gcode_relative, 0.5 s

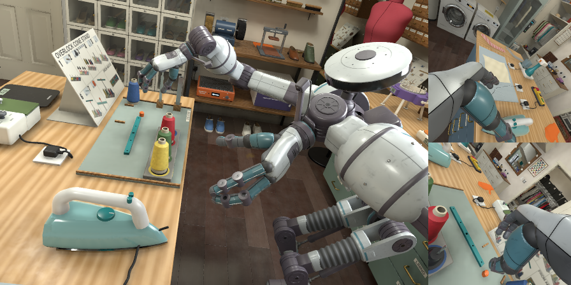R 827 -170 1055, 30 -11 -95, 82 53 20, 60, tips 22 18 153, 34 98 155, 9 98 154. L 603 434 1163, 89 -13 -43, -4 -97 23, 119, tips 21 14 152, 30 -130 154, 6 -130 154. Base. Camera 684 951 1523, -9 -85 -51, -98 0 18

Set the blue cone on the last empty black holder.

T1 G91 G1 X56.0 Y-95.5 Z-7.5 A0.2 B-0.3 C-0.4 S60.7
